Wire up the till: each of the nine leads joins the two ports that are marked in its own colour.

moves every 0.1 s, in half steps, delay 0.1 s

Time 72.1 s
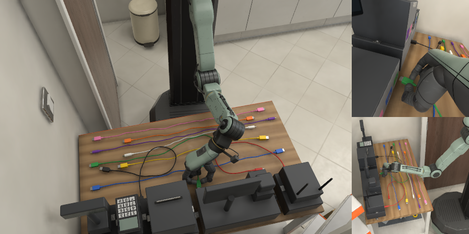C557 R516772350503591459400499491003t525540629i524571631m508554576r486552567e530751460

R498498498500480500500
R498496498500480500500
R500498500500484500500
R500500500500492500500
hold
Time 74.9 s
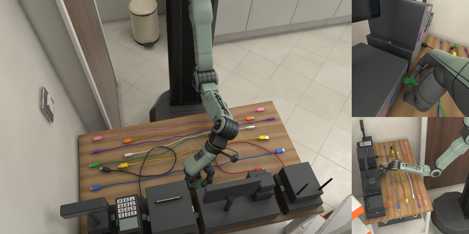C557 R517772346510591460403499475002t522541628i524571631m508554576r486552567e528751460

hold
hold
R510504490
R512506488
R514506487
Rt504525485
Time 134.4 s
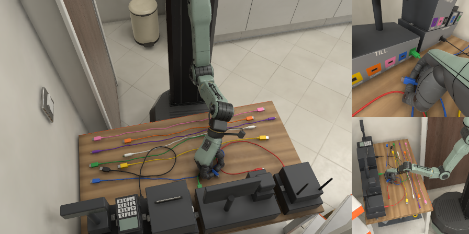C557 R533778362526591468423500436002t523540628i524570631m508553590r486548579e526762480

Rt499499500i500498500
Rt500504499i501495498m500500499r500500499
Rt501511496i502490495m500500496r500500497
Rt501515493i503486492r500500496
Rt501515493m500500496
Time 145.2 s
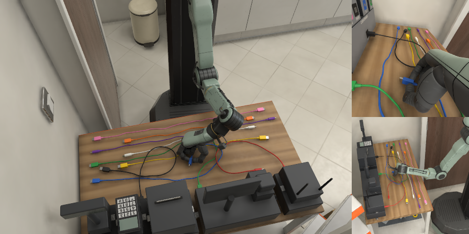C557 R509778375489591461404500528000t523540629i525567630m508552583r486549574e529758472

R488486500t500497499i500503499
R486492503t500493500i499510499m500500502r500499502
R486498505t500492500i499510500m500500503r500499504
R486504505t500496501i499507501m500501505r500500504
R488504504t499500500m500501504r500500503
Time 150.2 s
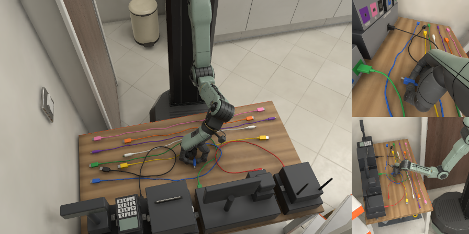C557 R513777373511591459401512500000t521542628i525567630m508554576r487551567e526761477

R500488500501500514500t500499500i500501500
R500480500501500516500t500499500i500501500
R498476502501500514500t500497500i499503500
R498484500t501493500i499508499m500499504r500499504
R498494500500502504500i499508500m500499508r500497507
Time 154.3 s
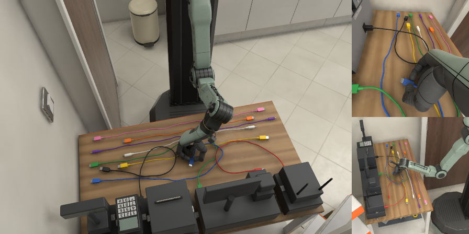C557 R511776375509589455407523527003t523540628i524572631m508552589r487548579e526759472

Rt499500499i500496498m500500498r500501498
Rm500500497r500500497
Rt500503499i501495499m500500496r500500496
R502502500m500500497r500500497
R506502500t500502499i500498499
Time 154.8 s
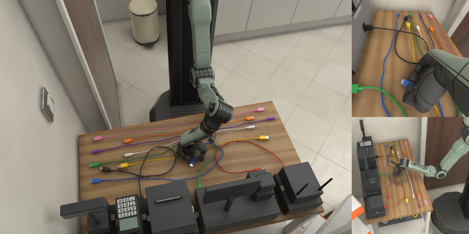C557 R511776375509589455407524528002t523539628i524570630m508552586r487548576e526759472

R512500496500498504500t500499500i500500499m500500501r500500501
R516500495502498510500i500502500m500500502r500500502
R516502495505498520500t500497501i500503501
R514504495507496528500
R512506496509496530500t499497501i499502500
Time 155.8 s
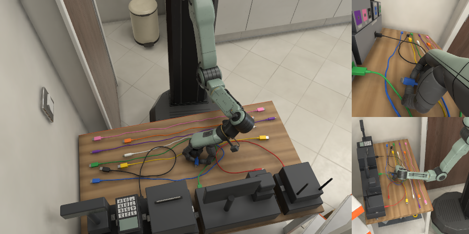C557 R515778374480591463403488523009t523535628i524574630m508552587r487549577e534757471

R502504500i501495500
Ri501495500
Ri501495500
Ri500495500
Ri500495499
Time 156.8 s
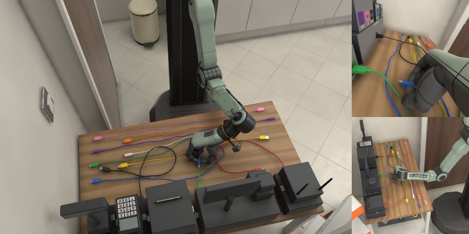C557 R516778374481591462403489521002t523535629i526561631m508552589r487549580e534757471

Rt500509497i501493496
Rt500505498i501494497m500500496r500500497
Rt500505498m500500496r500500497
Rm500500496r500500497
Rm500500496r500501497
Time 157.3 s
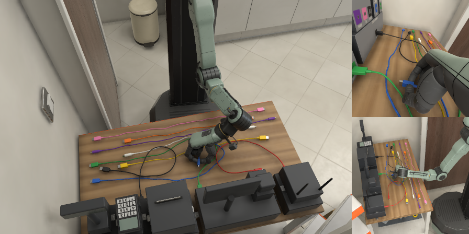C557 R516778374487591461402495521000t523538629i525562631m508552583r487549574e532758472

R500498500m500500496r500501497
R492494498500496498500r500501497
R484490497498494496500m500501498r500501497
R478494497498492496500
R476498495500492496500
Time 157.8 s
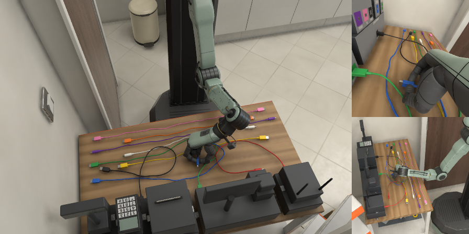C557 R514776374489591461402497519000t523538629i525562631m508552578r487550569e531758472

R478504495500494496500
R484510497498494496500t500505498i501494497r500501500
Rt500504499i500499498m500500502r500500502
R500498500t500501499i499508499m500497505r500499506
R504492498t500499500i499514500m500499507r500499506
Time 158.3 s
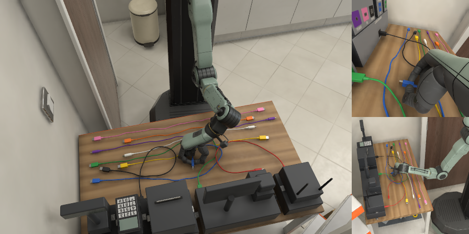C557 R510778373495591459401500513001t522538629i525562631m508553578r487551569e528759474

R506486498t500498500i499513500r500499507
R508480500i499508500m500501507r500499506
R508476502i499502500
R512482500502500500500r500499502
R516492497
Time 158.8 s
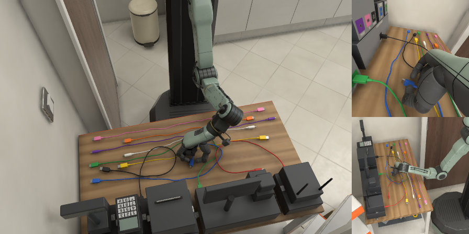C557 R511773373495591459401500513009t522536629i523577630m508552588r487549579e529758473

R512498500
hold
hold
hold
R506504500
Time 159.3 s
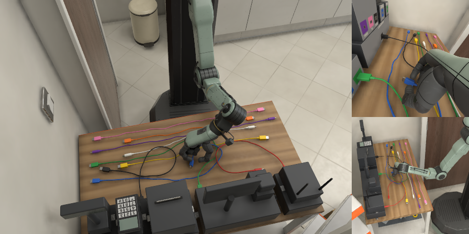C557 R514772373495591460401500513009t522536629i523577631m508552589r487548580e530758471

R512506500
R510506500
R506506500
R508506498
R514506497
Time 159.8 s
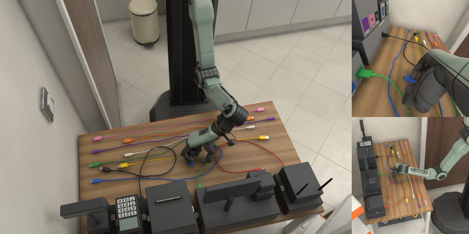C557 R515773373494591460401500513009t522536629i523577630m508552589r487548580e531758472

R514502497
R514500497
R514500495
R514500495
R514502497
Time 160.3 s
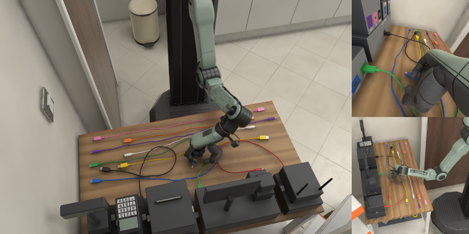C557 R519774372494591460401500513009t522536629i523576631m508552589r487548580e533757471

R512504498
R508508498
R504510498
hold
hold
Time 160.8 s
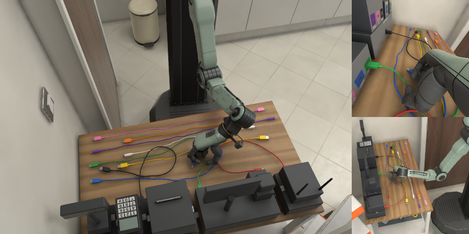C557 R522775371494591460401500513009t522536629i523577630m508552589r487548580e534757470

R500502500
R498496500
R494494500
R490494502
hold
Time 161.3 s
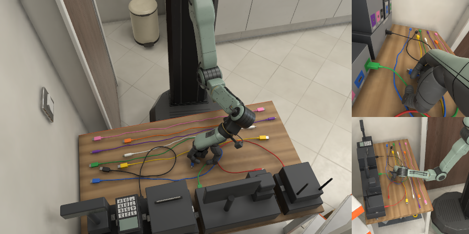C557 R521774371494591460401500513009t522536629i523577631m508552589r487548580e534757470

hold
hold
R496492500500508506500i500499500
R492486502500514510500t500503499i500497499m500500499r500500499
R484490505500510508500t500501500i500499500m500500501r500500501
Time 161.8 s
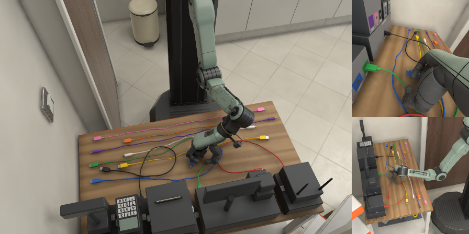C557 R520773371492591460401498516009t522536629i523576631m508552589r487548580e534756470

R474498507t500502499i500498499m499500500r499500500
R470502507t501504498i501496498m500500498r500501497
R476504505t500498500i500500501m500501501r500501500
R488510502t500501500i500498500m500501500r501500500
R494512500t499499501i499502501m500500502r500499502
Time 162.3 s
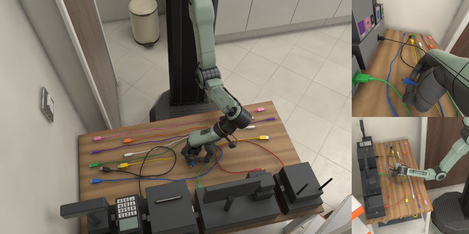C557 R514773373487591461402495520004t523540627i524573629m508552588r487549578e532757470

R494510502i500501500
R492506502t500499501
R492506502
R494506500
R496508500i499501501
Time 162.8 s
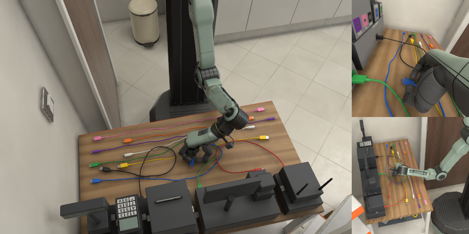C557 R512775373487591461402495520006t522538629i524574630m508552590r487548580e531758471

R498510500
R498510500
R500510500
hold
hold
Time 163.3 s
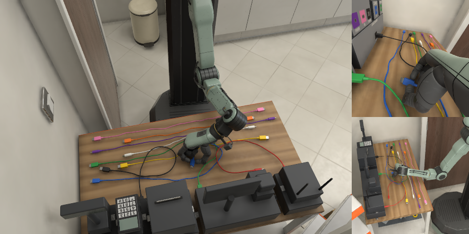C557 R511777374487591461402495520007t522538629i524575631m508552590r487548580e531758472

hold
hold
R504486500
R508474500
R512476500
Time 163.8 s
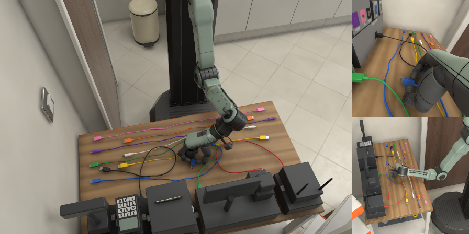C557 R511776373487591461402495520007t522538629i524575631m508552590r487548580e531758472

R514484499
R512492498
R510500498
R506508498
R502512500
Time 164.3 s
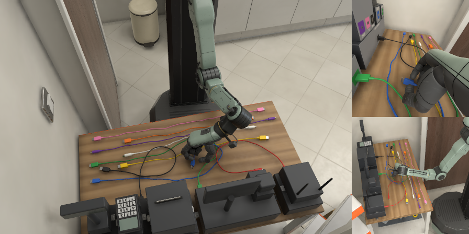C557 R515773373487591461402495520007t522538629i524575631m508552590r487548580e532757470

R496510502
R492506502
R492506502i500501501
R492508502
hold
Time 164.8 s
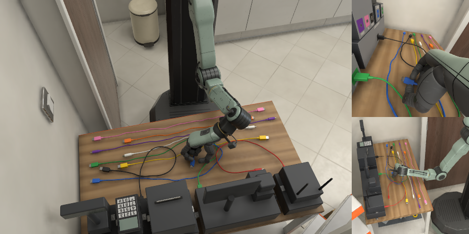C557 R514774373487591460402495520006t522538629i524574630m508552590r487548580e532757471

Ri499502502
R500506500
hold
hold
Ri499501502
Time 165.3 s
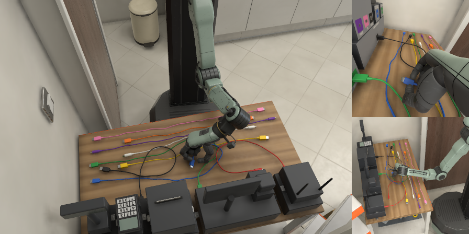C557 R513774373487591461402495520007t522538629i524575630m508552590r487548580e532757471

Ri500499500
Ri500499499
hold
hold
hold
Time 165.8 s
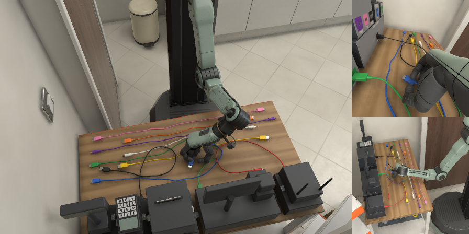C557 R513775373487591461402495520007t522538629i524575631m508552590r487548580e532757471

R496498502
R492496506
hold
hold
hold
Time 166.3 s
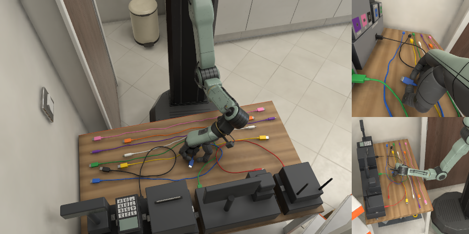C557 R512774374487591461402495520007t522538629i524575631m508552590r487548580e531758472

R498502500502504510500t500501500i500498500
R494506502505510518500t500500499i500499499
R494510502505510522500t500503498i501496498m500500498r500501498
R494508500505508520500t500507497i501494497m500499496r500500496
R494506500504504512500t501508497i502492497
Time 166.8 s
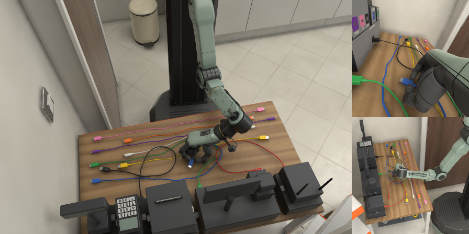C557 R511776375475590464405483525005t522539628i524573630m508552589r487548579e533757470

R496504500502502506500t500499502i500502502m500501502r500500502
R498502502i499504503m500500503
Rm500501503
Rt499495503
hold
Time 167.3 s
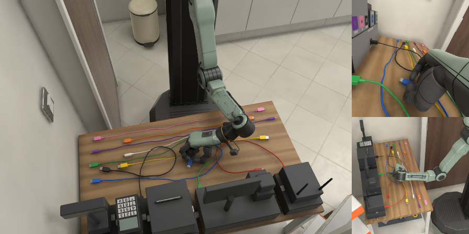C557 R510776375469589466406477527000t523543627i524572631m508552589r487549579e534756469

R498504500500500498500t499495503
R500500500498502490500t498495503i500501500
R504496498495506484500t498495503
Rt499499500
R502498500502502502500t501502499
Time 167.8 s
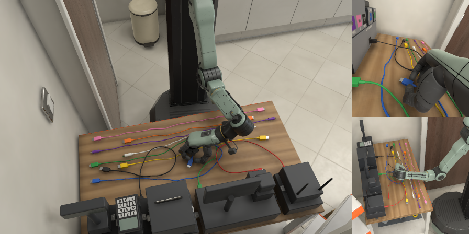C557 R510775375474590465406483529005t522538630i524573631m508552590r487549580e533756469

R500502502504500512500
R500502500505500516500
R498502500502500512500t500501499
R496502500
R494500502500500500500
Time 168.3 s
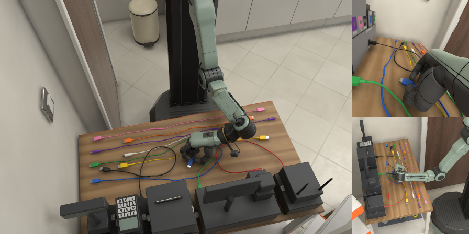C557 R510776375466588468408475529003t522540629i524573631m508552590r487549580e535755468

R494500502
hold
hold
hold
hold
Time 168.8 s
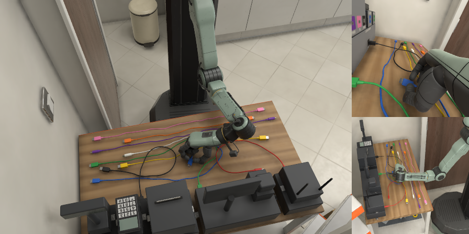C557 R509776375466588468408475529003t522540628i524573631m508552590r487549580e534756468

hold
hold
R504494500502498506500t500498500i500502500
R510490500504496510500
R514492497505496514500
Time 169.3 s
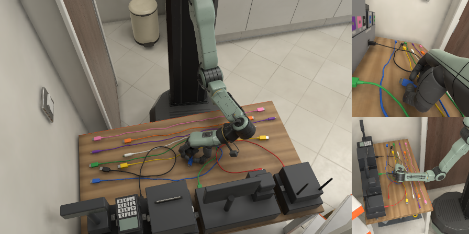C557 R509775375465588468408473529004t522540628i524573631m508552590r487549580e535755468

R512496496503498514500
R508502496502500510500
R502508500
R496508502
R492506504
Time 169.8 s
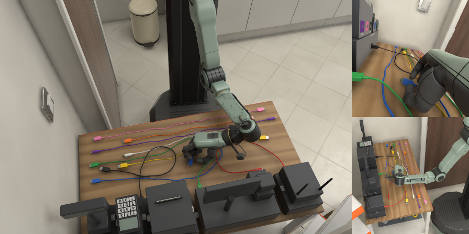C557 R511775374457585470411464526006t522538629i524575631m508552590r487549580e537754467

R492504502i499500500
R492504502t500502500
R494506502t500505500
R494506502500500500500
hold
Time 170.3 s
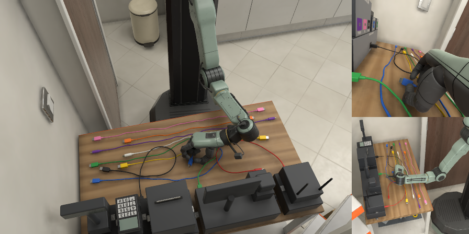C557 R510775375458585470410465526004t523540628i524575630m508552590r487549580e536755468

Rt499502500
Rt499502500
Rt499502500
Rt499503500
hold
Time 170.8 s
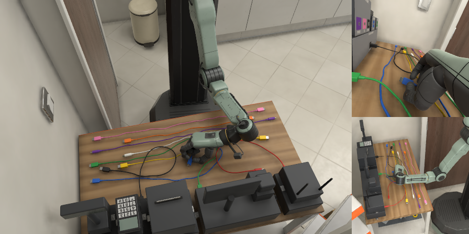C557 R509776375458585470410465526000t523545628i524575630m508552590r487549580e536755469

Rt499503500
R498502500500500500500
Rt500499500i500499500
Rt500500499i500496499m500500498r500500498
Ri501496498m500499496r500500496
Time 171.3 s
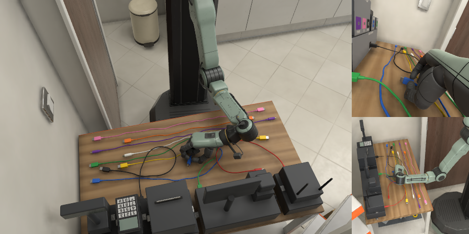C557 R509776375458586470410465526000t522547628i524575631m508552590r487549580e536756469

R500502500500500498500t500501499i500497499m500500497r500500497
R496498498498498490500t500501500i500501500m500500501r500500501
R490496498493496478500r500500503
R488500498491498470500t500499500i499503501m500500503
R492506500493498468500
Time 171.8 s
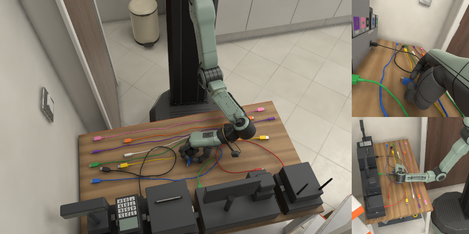C557 R509776375465588467407473526000t522547628i524574630m508552588r487549578e534756470

R496510500493500470500t500498500i500502500
R496510500493500472500t500497500i500503500
R500510500495500480500t500497500
hold
hold
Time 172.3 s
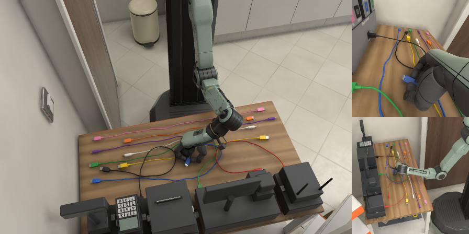C557 R508778375489591461404500526003t522543628i523579630m508552590r486549579e529758472

Rt500500501i500499501
Rt500503501i500496501
Ri500495500
Rt500498500i500499499
R500500500t500503497i501495497m500500498r500500499
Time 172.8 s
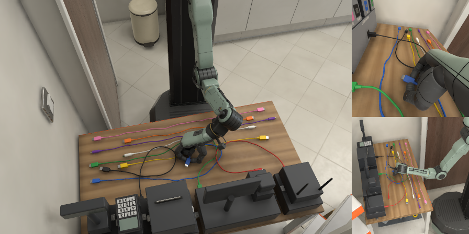C557 R508778375489591461404500527002t522544629i523577632m508552590r486549579e529758472

Rt501509494i502490495m500499496r500500496
Rt502514493i503487494
Rt502510495i502490496m500500496r500500496
Rt501511495m500500496r500500497
Rt501512494i501489495m500500496r500500497
